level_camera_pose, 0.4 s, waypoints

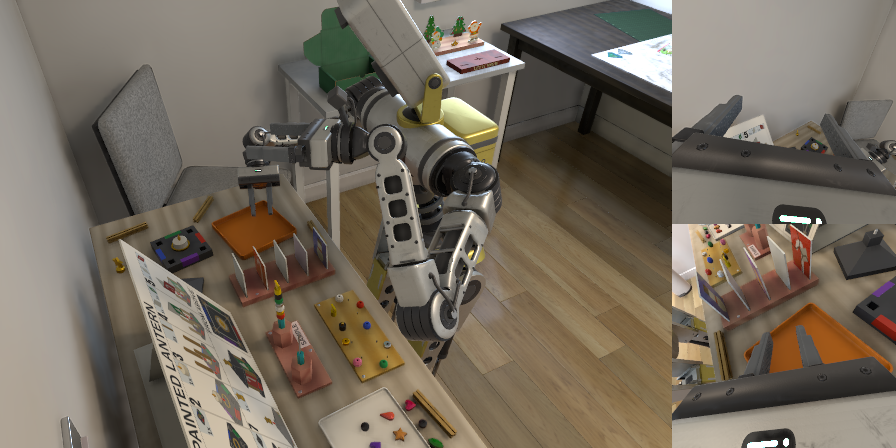R -214 919 1168, 10 58 -81, -99 -1 -13, 33. L -126 489 817, -98 7 21, 22 19 96, 110. Base. Camera 1003, -1 64 77, 100 1 0
R447730542510558419401499487033 L468622454402507521522519596110 B500500500

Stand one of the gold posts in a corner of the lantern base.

R479739551533558426409500459033
